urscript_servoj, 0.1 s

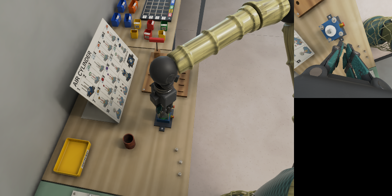R joints 142 38 57 112 -52 -80 -6, 616 -119 178, 0 0 -100, -91 41 0, 11. Torso joints 453. Base. Camera 403 275 921, 33 -46 -83, -86 -51 -7
servoj([2.4799, 0.6578, 1.0007, 1.9621, -0.9065, -1.4015, -0.1080])
rq_move(231)
set_torso([0.453])
set_base([0.000, 0.000, 0.0000])

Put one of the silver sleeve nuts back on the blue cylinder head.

servoj([2.4093, 0.6718, 1.0541, 1.9103, -0.9533, -1.4463, -0.4585])
rq_move(255)
set_base([0.000, 0.000, -0.0002])
